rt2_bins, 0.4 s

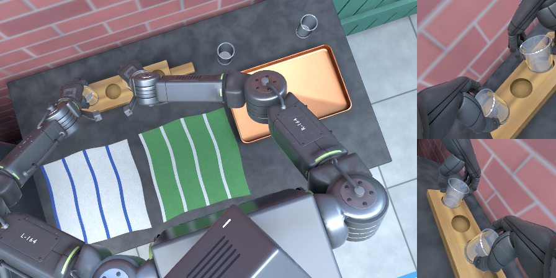R 534 144 66, 0 0 -100, 90 43 0, 43, tips 13 13 104, 17 69 105, 3 69 105, -10 63 102, -23 65 92. L 536 290 66, 0 -1 -100, -99 16 0, 42, tips 13 -13 104, 18 -69 105, 4 -67 105, -10 -62 102, -23 -64 92. Base. Camera 214 12 1125, 8 -3 -100, -31 -95 0

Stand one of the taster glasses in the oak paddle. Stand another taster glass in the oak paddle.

0 128 128 128 128 128 128 87 128 117 129 128 137 128 128 135 128 128 135 128 128 135 128 128 128 128 128 128 128 89 128 139 129 128 119 128 128 121 128 128 120 128 128 121 128 128 128 128
